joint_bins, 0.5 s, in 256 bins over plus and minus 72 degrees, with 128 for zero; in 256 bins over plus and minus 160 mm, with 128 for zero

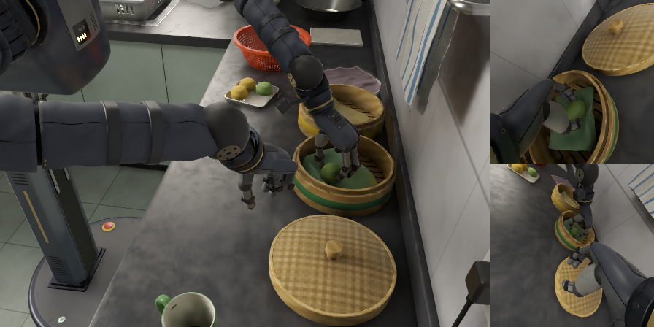R joints 105 67 -118 100 115 -43 -35, 528 -290 152, 0 0 -100, 58 82 0, 33, tips 15 23 124, 24 70 125, 7 71 125, -10 40 66, -21 39 60. L joints 88 -2 -119 52 88 -32 29, 671 -84 54, 0 0 -100, -82 57 0, 37, tips 14 -20 124, 24 -72 125, 6 -73 125, -10 -41 61, -21 -40 55. Torso joints 692. Base. Camera 562 -817 648, -9 77 -63, 99 12 0

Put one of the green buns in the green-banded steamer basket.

128 128 128 128 128 128 128 87 128 128 128 128 128 128 128 128 128 128 128 128 128 128 128 127 128 128 127 128 128 127 93 127 135 129 129 126 129 128 126 129 128 128 128 128 128 128 128 128 128 128
